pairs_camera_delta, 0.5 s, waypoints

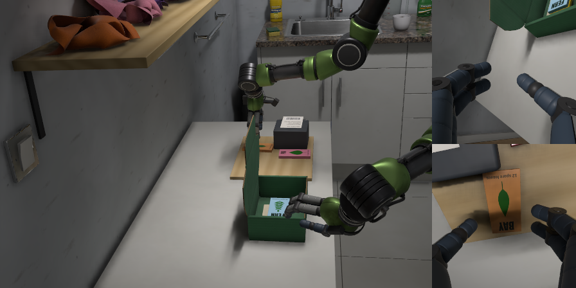R 150 -49 1914, 8 91 40, -29 40 -87, 65, tips 0 -42 146, 12 41 146, -12 41 147. L 181 159 1148, -61 13 78, 65 65 40, 31, tips 0 25 145, 12 -24 147, -12 -24 147. Base. Camera 822, -8 -91 -40

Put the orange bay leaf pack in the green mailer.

R: position x=+5 y=+46 z=+20 rotation rx=+0.1 ry=-0.1 rz=+0.0 grip=+1 thumb thumb_x=+0 thumb_y=-1 thumb_z=+0 index index_x=+0 index_y=+0 index_z=+0 middle middle_x=+0 middle_y=+1 middle_z=+0 | L: position x=+0 y=+0 z=+0 grip=+1 thumb thumb_x=+0 thumb_y=+0 thumb_z=+0 index index_x=+0 index_y=+0 index_z=+0 middle middle_x=+0 middle_y=+0 middle_z=+0 | base forward=+0 left=+0 turn_left=+0.0
